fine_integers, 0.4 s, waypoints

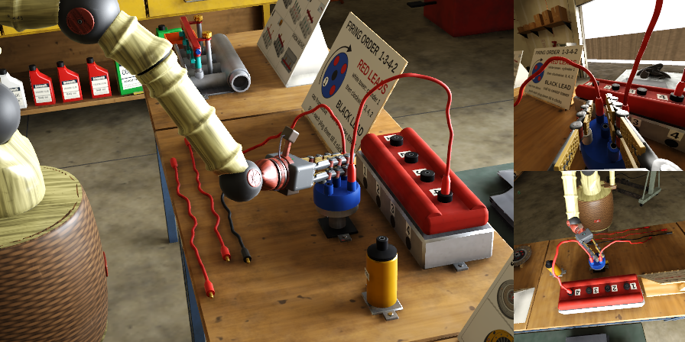R 716 -20 152, 86 45 -23, 46 -89 -1, 27. Camera 213 -1482 951, 19 86 -47, 97 -25 -6
71647,-1966,15171,-21934,-5285,-17271,2667

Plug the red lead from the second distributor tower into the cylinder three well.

69485,-3047,15752,-21914,-5285,-17283,2669
